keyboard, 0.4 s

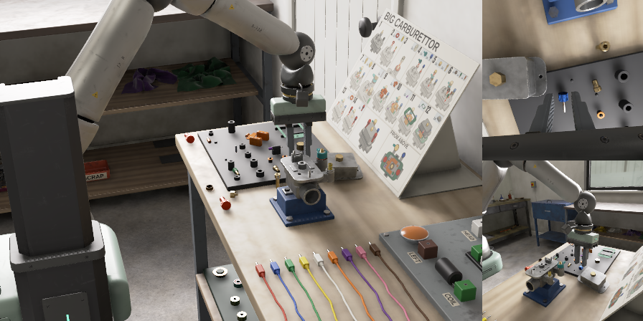R 99 752 1563, 1 99 -10, -99 0 -14, 23. Camera 1649, -2 44 90, 100 3 0

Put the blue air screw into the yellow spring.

> r5 w1 i16 j2 z5
